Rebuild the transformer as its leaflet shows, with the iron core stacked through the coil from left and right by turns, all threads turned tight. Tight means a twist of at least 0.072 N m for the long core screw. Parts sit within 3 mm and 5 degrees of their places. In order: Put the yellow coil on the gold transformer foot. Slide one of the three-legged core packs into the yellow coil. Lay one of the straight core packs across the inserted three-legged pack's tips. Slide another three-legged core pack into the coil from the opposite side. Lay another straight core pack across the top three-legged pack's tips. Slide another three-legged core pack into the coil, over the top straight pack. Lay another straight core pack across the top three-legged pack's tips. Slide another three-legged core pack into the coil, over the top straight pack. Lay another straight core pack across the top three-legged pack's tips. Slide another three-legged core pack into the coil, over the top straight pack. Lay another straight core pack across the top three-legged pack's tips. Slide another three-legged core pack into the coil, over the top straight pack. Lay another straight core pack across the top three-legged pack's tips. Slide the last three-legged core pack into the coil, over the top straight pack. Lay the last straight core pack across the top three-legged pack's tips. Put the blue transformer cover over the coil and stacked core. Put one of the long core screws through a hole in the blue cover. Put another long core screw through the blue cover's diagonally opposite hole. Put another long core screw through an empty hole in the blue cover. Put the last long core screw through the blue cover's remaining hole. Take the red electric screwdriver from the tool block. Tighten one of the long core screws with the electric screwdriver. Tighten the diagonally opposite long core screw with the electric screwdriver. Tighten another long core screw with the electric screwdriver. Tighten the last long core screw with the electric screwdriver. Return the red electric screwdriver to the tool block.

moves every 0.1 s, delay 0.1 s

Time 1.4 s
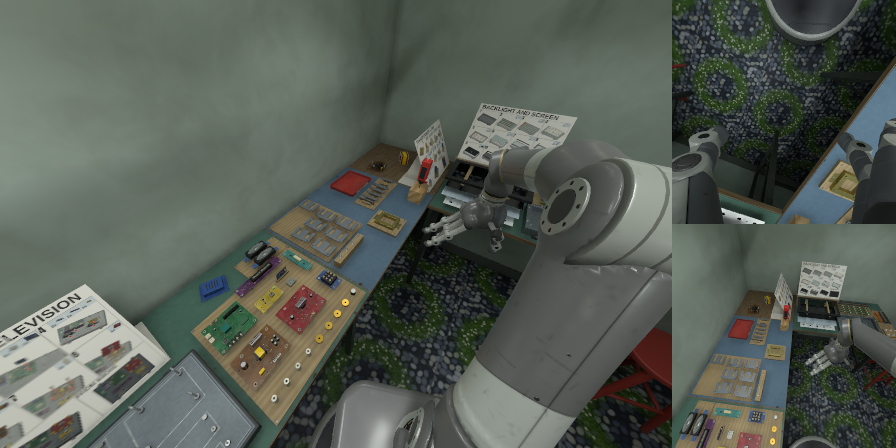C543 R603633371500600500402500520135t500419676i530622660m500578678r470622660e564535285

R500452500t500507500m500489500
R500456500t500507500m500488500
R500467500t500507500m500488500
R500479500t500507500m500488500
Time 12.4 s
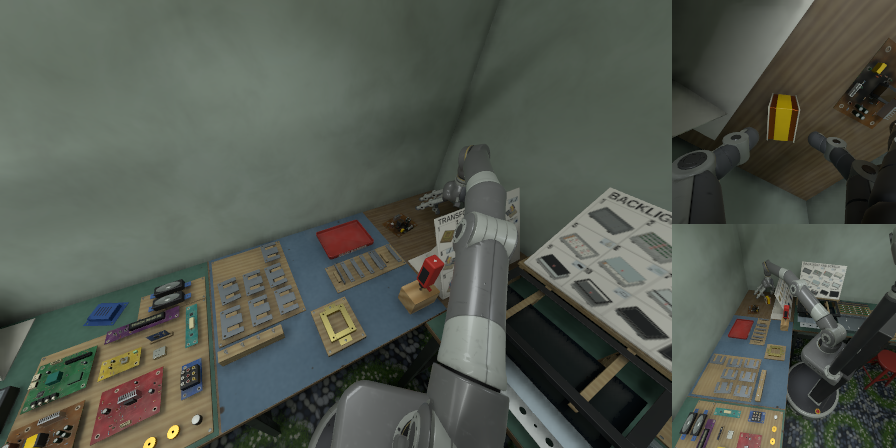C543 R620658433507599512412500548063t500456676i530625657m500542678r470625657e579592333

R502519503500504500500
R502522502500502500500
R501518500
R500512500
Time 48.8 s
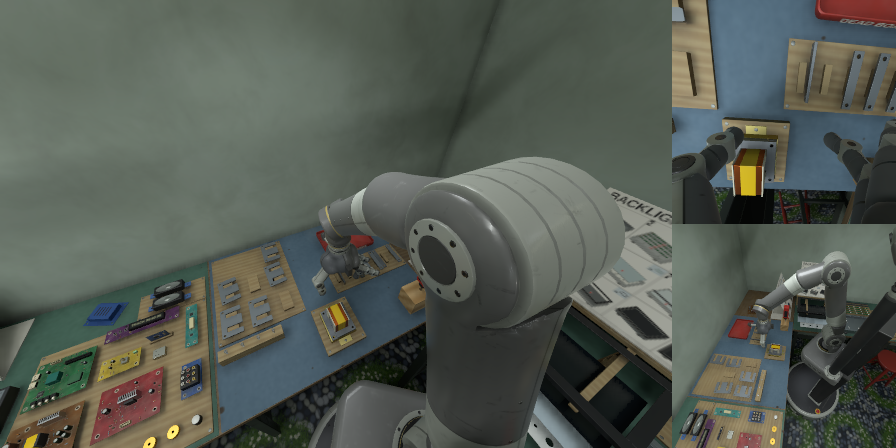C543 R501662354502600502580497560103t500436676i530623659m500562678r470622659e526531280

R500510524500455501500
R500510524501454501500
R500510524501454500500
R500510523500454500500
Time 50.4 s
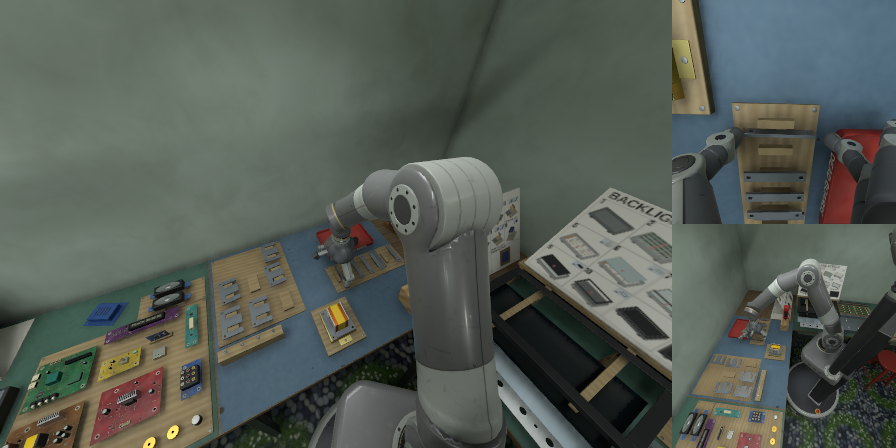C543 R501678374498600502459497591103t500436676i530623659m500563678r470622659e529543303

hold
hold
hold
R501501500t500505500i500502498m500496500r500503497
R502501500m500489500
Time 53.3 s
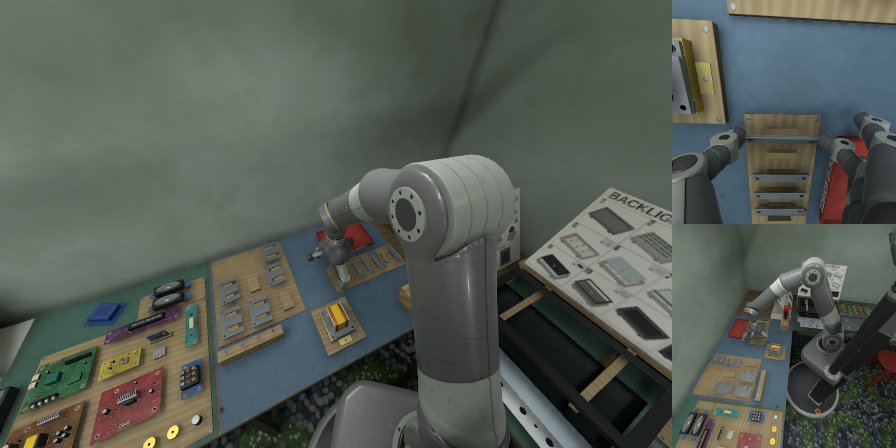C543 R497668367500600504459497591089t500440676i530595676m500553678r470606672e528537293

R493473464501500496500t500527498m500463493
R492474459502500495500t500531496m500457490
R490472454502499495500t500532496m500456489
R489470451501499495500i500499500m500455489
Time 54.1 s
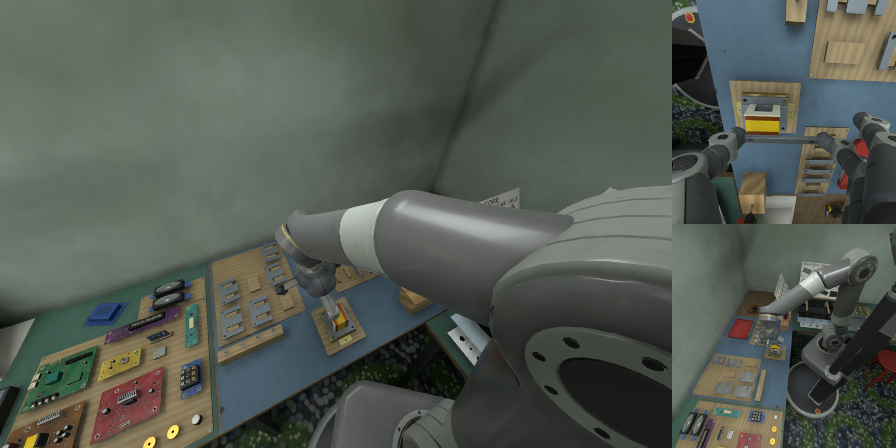C543 R488648326514598511457496590089t500440676i530594676m500552678r470606672e534526258

R496544483500500498500
R498549494
R499540498
R500527499
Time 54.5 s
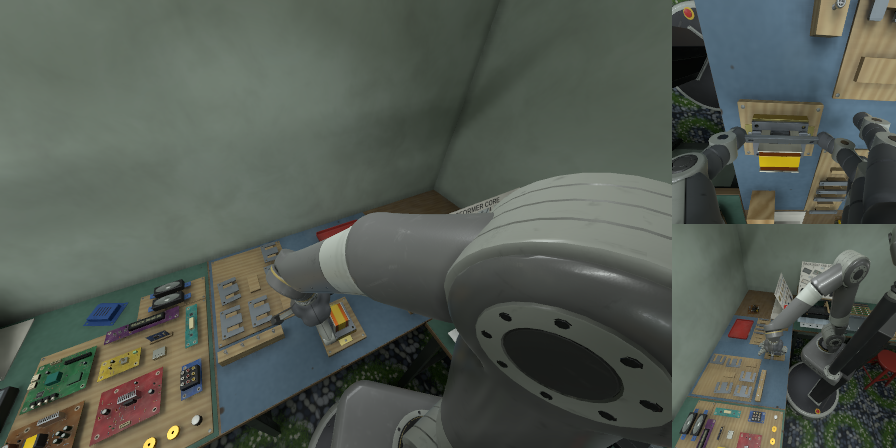C543 R487667321516598511457497590089t500440676i530594676m500552678r470606672e527528268

R501516500
R501507500
hold
hold
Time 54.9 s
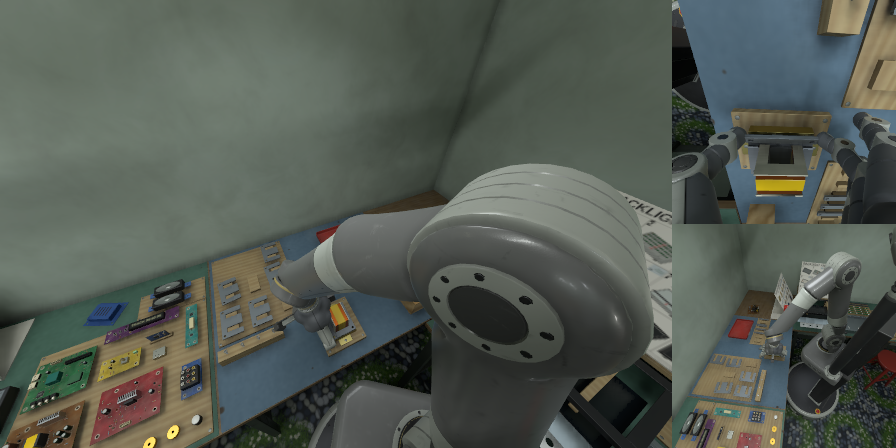C543 R488671321516598511457497590089t500440676i530594676m500552678r470606672e525529271

hold
R503501502
R506502504499501500500
R506504503
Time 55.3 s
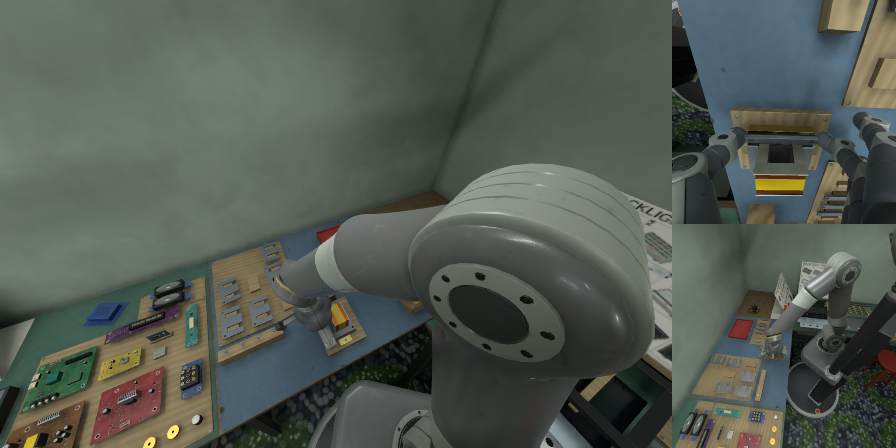C543 R489672322516598510458497591089t500440676i530594676m500552678r470606672e526529271

R503505502
R501504501
R501503500
hold
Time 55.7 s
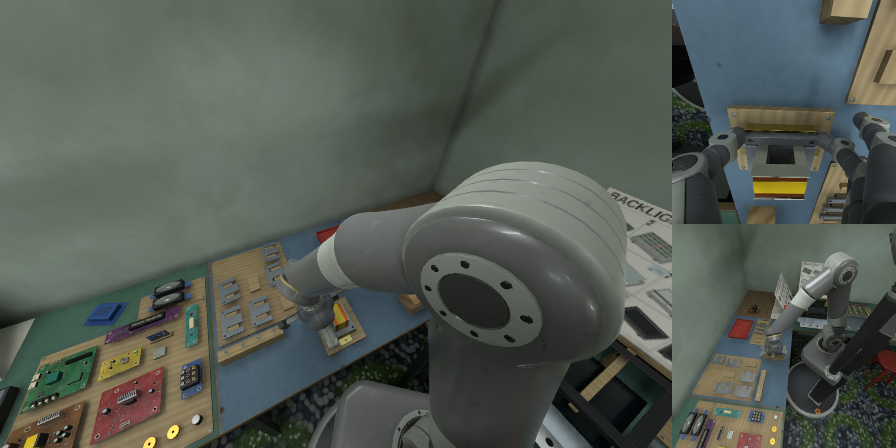C543 R490673323516598510458498591089t500440676i530594676m500552678r470606672e525530273

R500502500
hold
hold
hold
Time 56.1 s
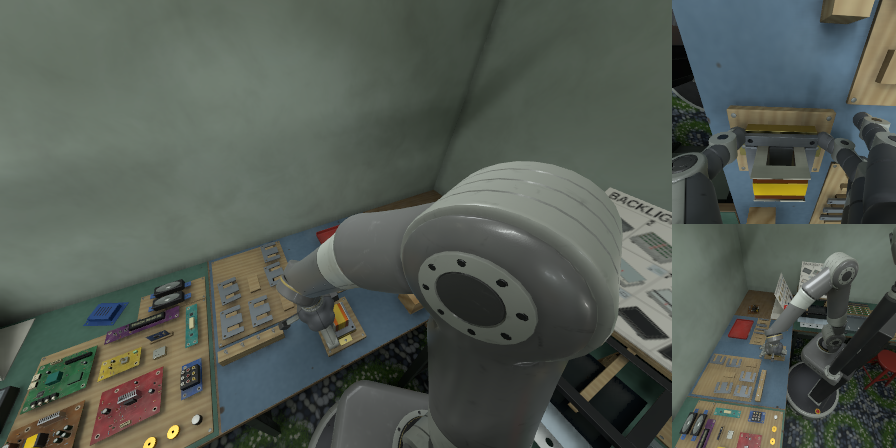C543 R490674323516598510458498591089t500440676i530594676m500552678r470606672e525530273

R501501501
hold
hold
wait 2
Rt500516499m500477497r500501499
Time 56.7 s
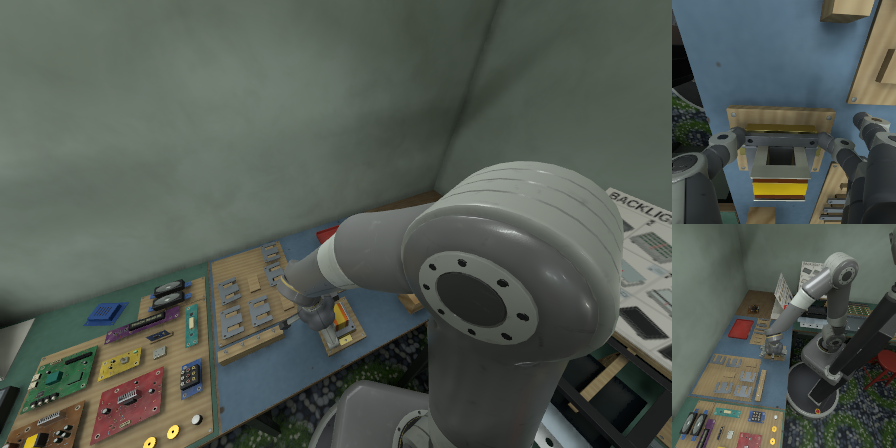C543 R490674323516598510458498591089t500440676i530594676m500552678r470606672e525530273

Rt500501500m500499500r500501500
Rt500499500m500501500r500501500
Rt500498500m500502500
Rt500497500m500503500
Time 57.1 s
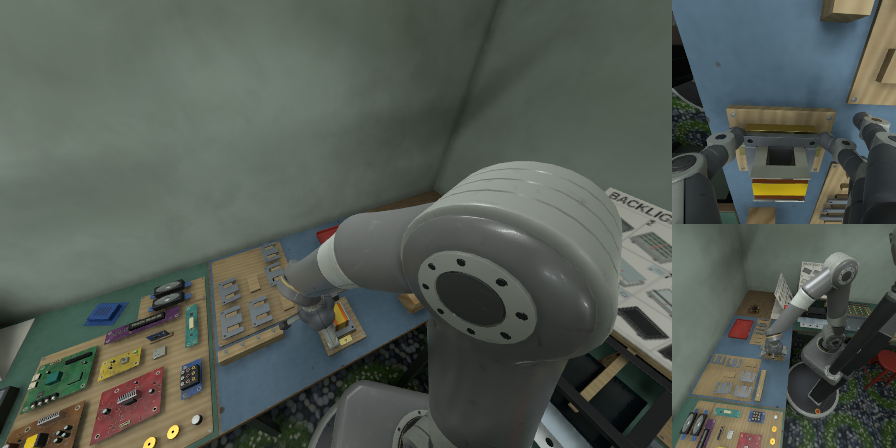C543 R490674323516598510458498591094t500438676i530594676m500555678r470606672e525530273

Rt500491500i500509496m500512500r500505497
Rt500488500i500516491m500513500r500512491
Rt500492500i500517491m500509500r500509494
Rt500499500i500516490m500503500r500513490
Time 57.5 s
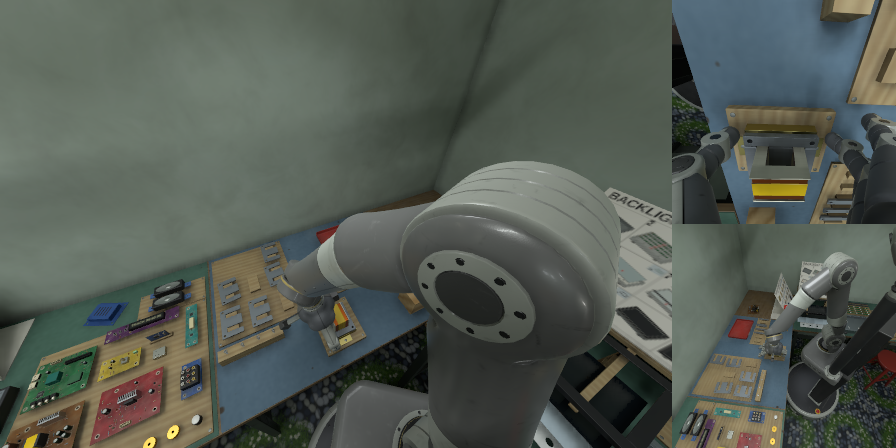C543 R490674323516598510458498591116t500428676i530608669m500567678r470614666e525530273

Rt500503500i500513491r500510492
Ri500511492
Ri500507494r500503497
Rr500502498
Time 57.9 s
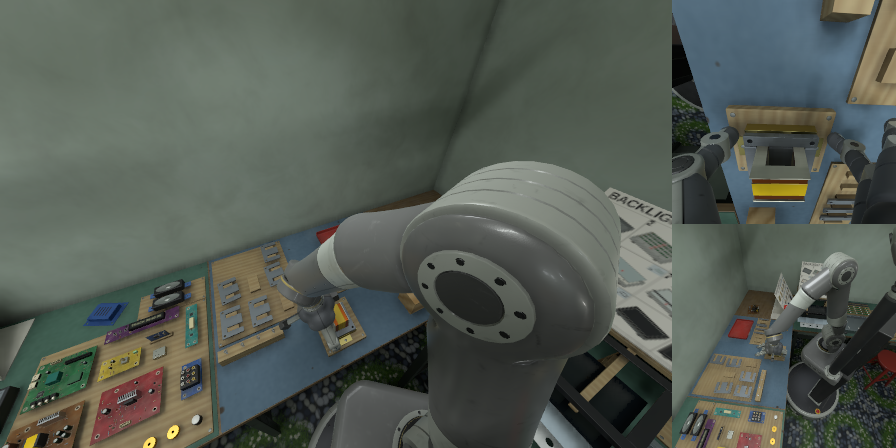C543 R490674323516598510458498591114t500430676i530623659m500567678r470623659e525530273

Ri500502498r500502498
Ri500503497r500504496
R499496500t500505500i500504496m500495500r500503497
R497490501t500504501i500503497m500494501r500502498
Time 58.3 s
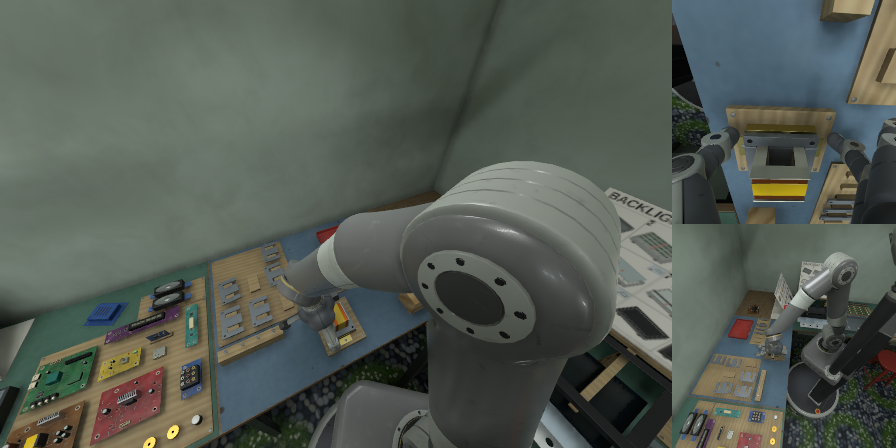C543 R490674323516598510458498591113t500430676i530621660m500567678r470622659e525530273

R489487503t500513501i500501499m500480501r500499500
R478487505499500502500t500499500i500504496m500498500r500503497
R471490507498500503500t500509500i500502498m500487499r500502498
R470493508499500503500t500497499i500505496m500508499r500505496
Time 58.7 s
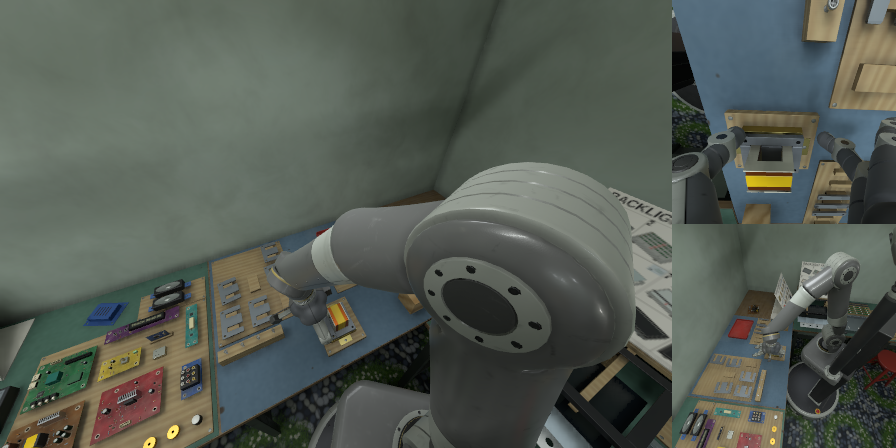C543 R481668325513599509458498591094t500437677i530619662m500555679r470619662e524530273

R467495508499500503500t500498499r500505496
R462494509498500503500
R455493511498500504500i500504496r500504497
R449493513498499505500m500502500
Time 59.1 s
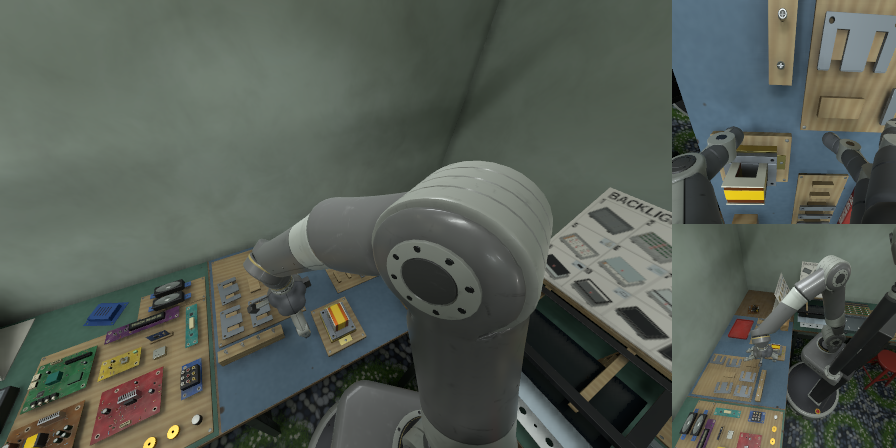C543 R464665329509599506458498591103t500435676i530622659m500561678r470624658e519533279

R445494514498499506500i500503497
R445496514498500506500i500503497
R452503512498500505500
R463513509499500504500
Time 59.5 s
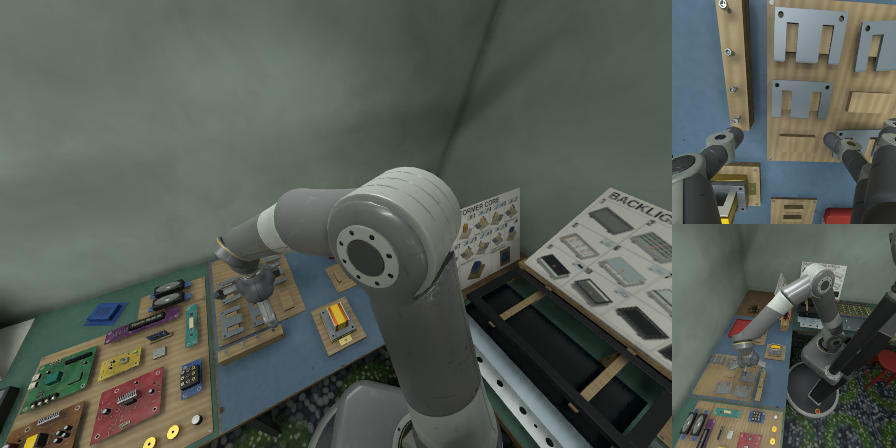C543 R440664335502600503458498591103t500436676i530621660m500562678r470624658e509540289

R476518506500500503500
R489516503500500502500i500503497
R498510501
R500504500
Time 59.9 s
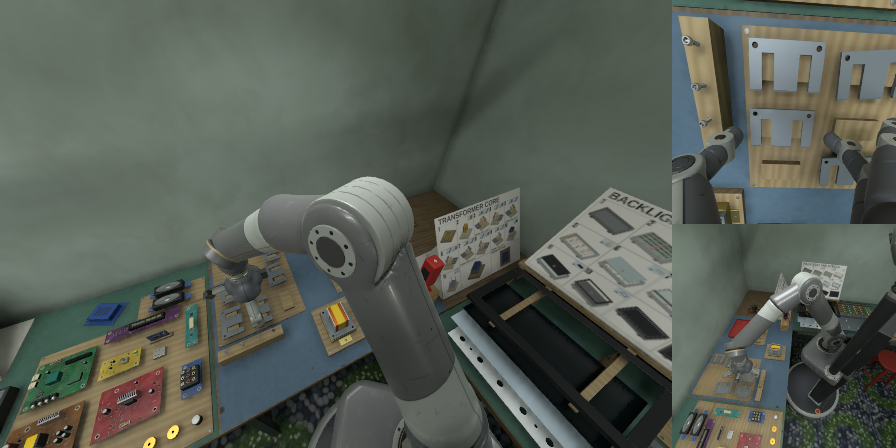C543 R433671337500600502458498591104t500436676i530620661m500562678r470624658e504545294

R501501500i500503497
hold
Ri500503497
R501504499i500503497
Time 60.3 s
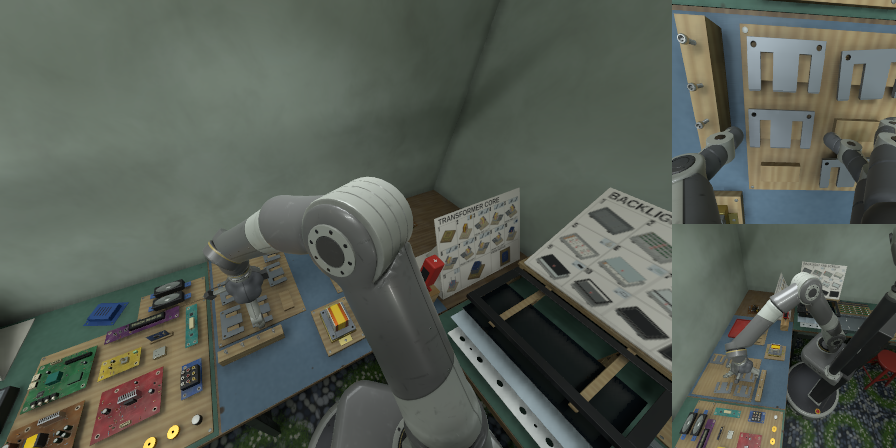C543 R433671337499600502458498591104t500435676i530618663m500562678r470624658e504545294

R501512499i500503497
R501517499500500501500i500503497
R501516500i500504496
R501510500
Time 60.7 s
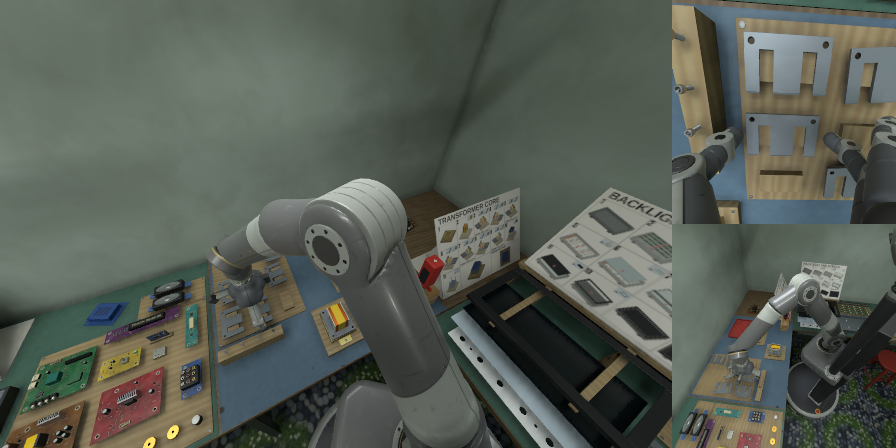C543 R434677337498600502458497591104t500435676i530615665m500562678r470624658e502547296

R500504500i500506495
hold
R501500500
Ri500505496
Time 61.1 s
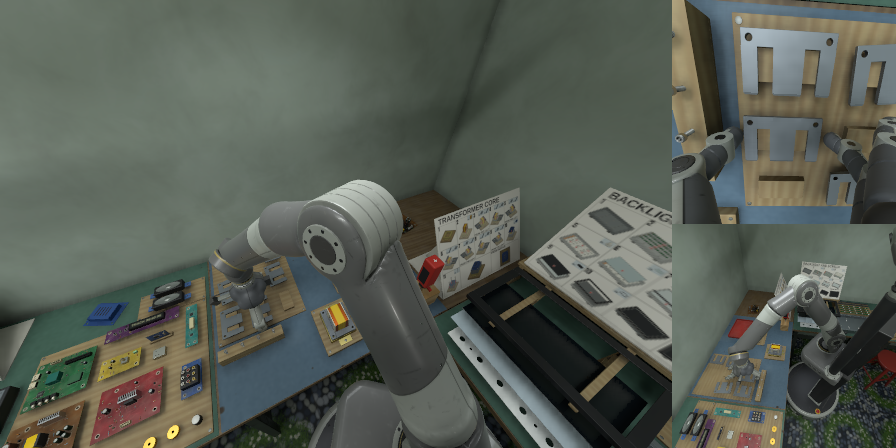C543 R434678337498600502458497591104t500435676i530618663m500562678r470624658e502547297

Rt500509500i500507494m500492500
R500499499t500503500m500496500
Rt500512501i500501499m500483500r500498501
Rt500522499i500495504m500468496r500495504
